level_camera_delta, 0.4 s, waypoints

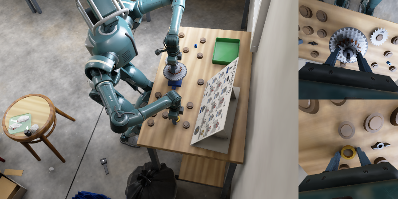R -41 1447 790, 0 100 0, 25 0 97, 52. L -28 1332 1060, 1 100 -1, 24 0 97, 55. Base. Camera 1462, -11 84 53, 99 13 0

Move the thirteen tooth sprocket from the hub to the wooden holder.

R501453513 L500470501500500500490
